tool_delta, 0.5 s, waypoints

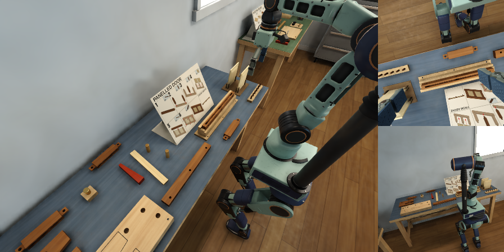R 330 471 807, 0 100 0, -55 0 -83, 138. Base. Camera 835, 1 74 67, 100 -1 0

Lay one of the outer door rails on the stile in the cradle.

R500501500500500500500 B505537500
